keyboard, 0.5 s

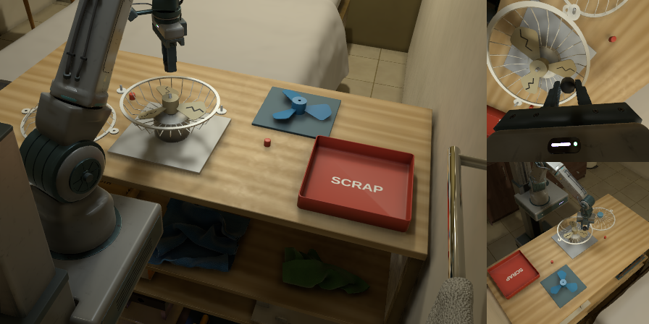R -164 636 1174, 0 100 0, -42 0 91, 29. Base. Camera 816, 3 63 78, 100 -4 0

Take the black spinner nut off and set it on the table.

> a11 f50 w98 e10 x29
